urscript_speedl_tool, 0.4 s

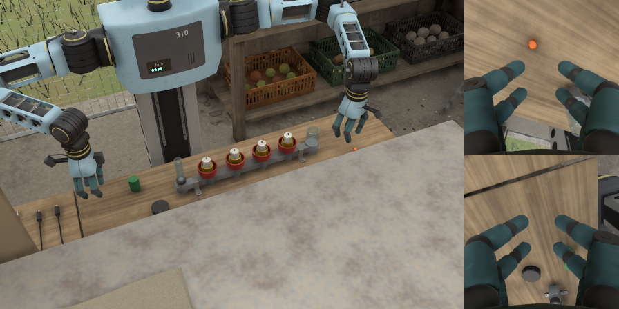R -404 893 783, 0 100 0, -11 0 99, 28, tips 19 -22 131, 19 22 131, -19 22 131, -19 -22 131. L 319 898 990, -2 100 0, -68 -1 -73, 35, tips 19 25 131, 19 -26 131, -19 -26 131, -19 26 131. Base. Camera 1783, -2 70 71, 100 3 0

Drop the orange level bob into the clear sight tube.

speedl(in_tool([-0.001, 0.000, 0.000, 0.00, 0.00, 0.00]), a=5) # right
rq_move(191) # right
set_thumb([0.000, 0.000, 0.000]) # right
set_index([0.000, 0.000, 0.000]) # right
set_middle([0.000, 0.000, 0.000]) # right
set_ring([0.000, 0.000, 0.000]) # right
speedl(in_tool([0.010, -0.016, 0.046, 0.00, 0.00, 0.00]), a=5) # left
rq_move(174) # left
set_thumb([0.000, 0.000, 0.000]) # left
set_index([0.000, 0.000, 0.000]) # left
set_middle([0.000, 0.000, 0.000]) # left
set_ring([0.000, 0.000, 0.000]) # left
set_base([0.000, 0.000, 0.000])
